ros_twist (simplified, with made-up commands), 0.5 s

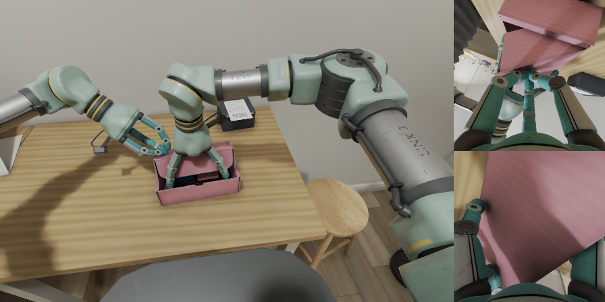R 496 19 888, 6 1 -100, -100 -7 -6, 142, tips 0 -82 146, 71 41 147, -70 42 147. L 518 96 941, -21 -71 -67, 66 41 -64, 0, tips 0 5 147, 6 -5 146, -7 -5 147. Base. Head -8 46. Camera 106 -9 1345, 68 -10 -72, -14 -99 0

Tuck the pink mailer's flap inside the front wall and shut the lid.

right_twist: {linear: {x: -0.002, y: -0.004, z: 0.034}, angular: {x: 0.02, y: -0.41, z: 0.01}}
right_gripper: {position: 0.142}
right_thumb: {thumb_x: 0.000, thumb_y: -0.006, thumb_z: -0.001}
right_index: {index_x: 0.000, index_y: -0.002, index_z: 0.000}
right_middle: {middle_x: 0.000, middle_y: 0.000, middle_z: 0.000}
left_twist: {linear: {x: -0.003, y: -0.001, z: -0.003}, angular: {x: 0.00, y: -0.04, z: -0.01}}
left_gripper: {position: 0.001}
left_thumb: {thumb_x: 0.000, thumb_y: 0.002, thumb_z: -0.001}
left_index: {index_x: 0.000, index_y: 0.000, index_z: 0.000}
left_middle: {middle_x: 0.000, middle_y: 0.000, middle_z: 0.000}
cmd_vel: {linear: {x: 0.000, y: 0.000}, angular: {z: 0.000}}
head: {pan: 0.00, tilt: 0.00}
